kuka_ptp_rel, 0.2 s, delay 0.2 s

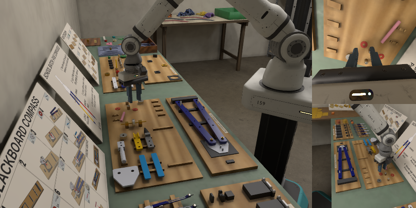R joints 57 45 92 0 42 54, 377 -496 52, 0 0 -100, 93 -36 0, 30. Torso joints 505. Base. Camera 1147 132 511, -74 -50 -44, -55 83 -1

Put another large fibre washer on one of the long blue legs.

PTP_REL {A1 -0.06, A2 0.61, A3 -0.19, A4 0.00, A5 -0.41, A6 0.06}
